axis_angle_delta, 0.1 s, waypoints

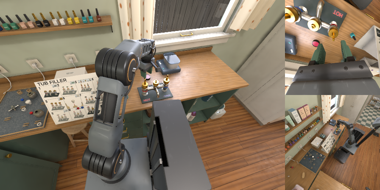R -142 -482 235, -1 0 -100, 73 69 0, 46. Base. Head -95 52. Camera -66 91 740, -5 -61 -79, -100 9 0

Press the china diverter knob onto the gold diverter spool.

position: 7.6 1.8 3.8; rotation: 0.01 -0.02 1.00 18.3
base: 0.0 0.0 0.0
head: 0.1 0.0
